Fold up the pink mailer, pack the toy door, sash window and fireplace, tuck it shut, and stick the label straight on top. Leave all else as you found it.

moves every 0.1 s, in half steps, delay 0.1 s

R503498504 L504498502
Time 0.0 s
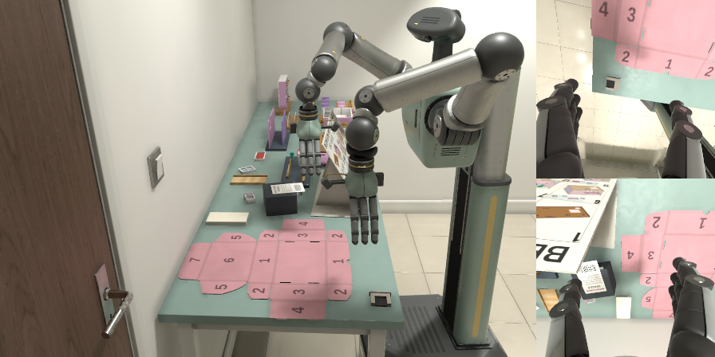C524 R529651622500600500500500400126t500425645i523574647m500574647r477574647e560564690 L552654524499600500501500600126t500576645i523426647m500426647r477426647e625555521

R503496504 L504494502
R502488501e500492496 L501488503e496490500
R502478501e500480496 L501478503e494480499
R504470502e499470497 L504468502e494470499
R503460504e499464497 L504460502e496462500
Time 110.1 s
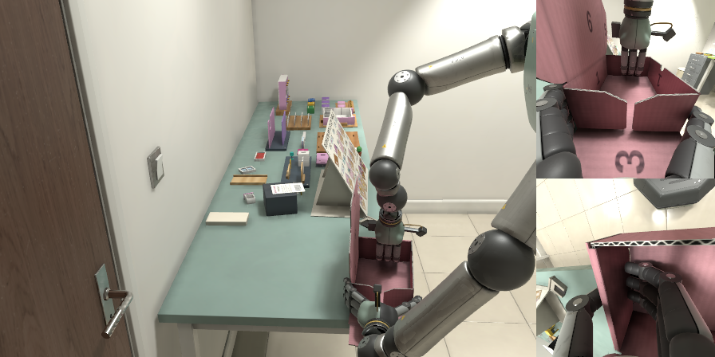C524 R579699557507594534477535409005t500485644i523507644m500507644r477507643e594586586 L562697507522508597597504478126t500593633i523418642m500419642r477419643e593619424

R502500501500500500500 Li500501500
hold
hold
hold
R502498501500500500500 Lt500498501
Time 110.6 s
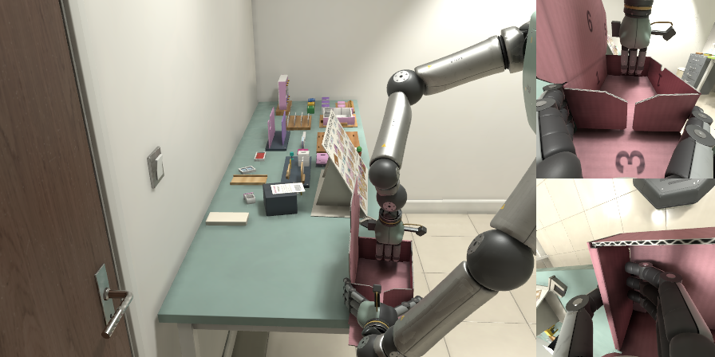C524 R579699557507594534477534409005t500485644i523508644m500508644r477508644e594586586 L562697507522508597597504478126t500594633i523418641m500419642r477419643e593619423

hold
hold
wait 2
R504502502t500512495i500496499m500496499r500497499 Lt500501499i500497498m500495497r500498498
R504510504503500499500t500501500i500499500m500499500r500499500 Lt500505495i500489492m500489493r500493494
R506514505t500499500i500501500m500501500r500501500 Lt500509491i500483488m500485491r500486490
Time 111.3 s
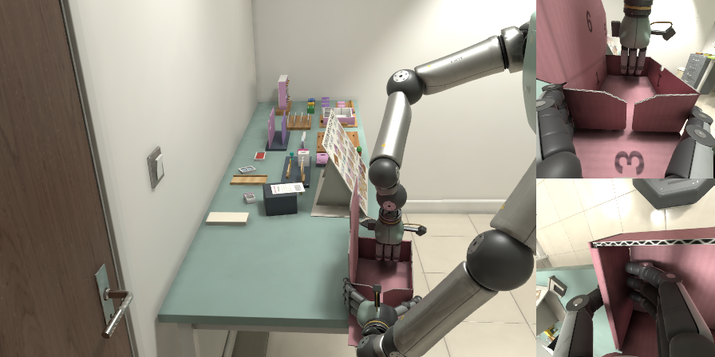C524 R579699557507594534477534409006t500484645i523508644m500508644r477508644e594586586 L562697508522508597597504478126t500594632i523414639m500414639r477417641e593619423

R507514508 Lt500508493i500487492m500487493r500484490
Rt500500499i500502500m500502500r500502500 Lt500504497m500492495r500489493
Rr500502500 Lt500500501i500497498
Rt500496499i500505500m500505500r500505500 Lt500498502
Rt500491500i500513501m500513501r500512502
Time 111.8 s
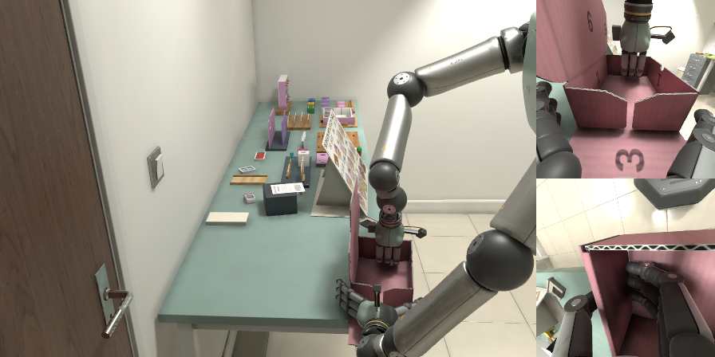C524 R580701558508594534477535409011t500482644i523511644m500511644r477511644e594587586 L562697508522508597597504478126t500600627i523402631m500402631r477401631e593619423

Rt500488500i500516502m500516502r500515502
Ri500514502m500514502r500513502
R501500498500502500500i500513502m500513502r500511502
Ri500513502m500513502r500511502
Ri500512502m500512502r500510502
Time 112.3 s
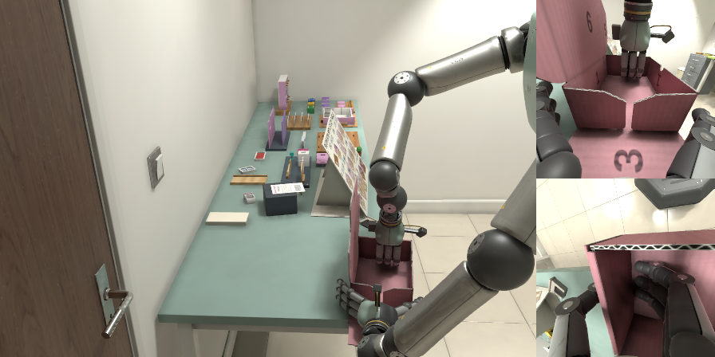C524 R580700558508593535477536409034t500471644i523523645m500523645r477523645e594587586 L562697508522508597597504478126t500599628i523402632m500401631r477401631e593619423

Ri500511502m500511502r500510502
Ri500511503m500511503
Rr500509503
R504508500495500502500i500510503
R504506500482498505500i500510503
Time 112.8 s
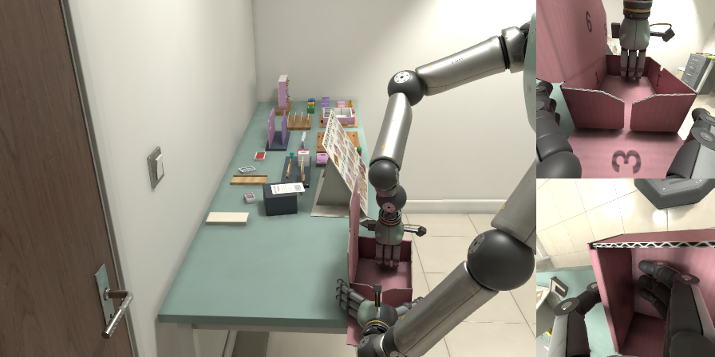C524 R580699558508594533477534409040t500470644i523528646m500528646r477528646e594586587 L562697508522508597597504478126t500599628i523402632m500401631r477401631e593619424

R506504501472498506500m500509502
R506502501467498508500
R505500498472498506500m500505501 L503494499499502502500
R504500493482500505500i500504501r500500499 L503488490497502505500
R501500489i500498499m500495499r500495498 L502486479498502508500
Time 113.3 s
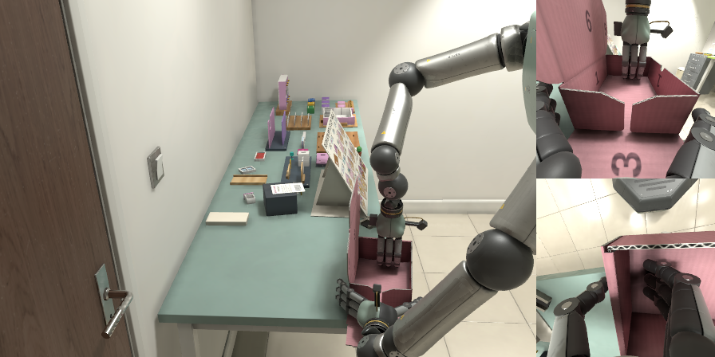C524 R580699557502599511477511403048t500470644i523536649m500536648r477534648e600584605 L562697507523509597597505477126t500599628i523402632m500401631r477401631e592617422

R500504487497500501500i500493499m500493499r500494499 L498490463
R498510490i500493498 L501494453
R499514497i500495499m500496499 L511494450
R503516504i500497500 L536494453
R504516506i500499500 L570492457
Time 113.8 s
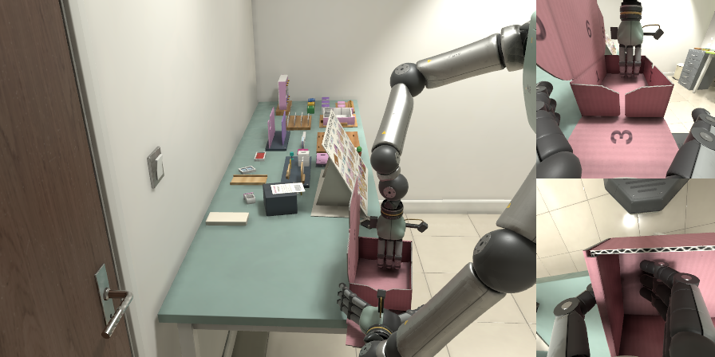C524 R580700554501600508477508403040t500470644i523528646m500527646r477527646e600585604 L564695496523510597597507476126t500599628i523402632m500401631r477401631e594614413

Rt500501501 L573492469
Ri500500501 L540494486
Rt500502500m500500501r500500501
Rt500505499i500499500m500499500r500498500
Rt500504499
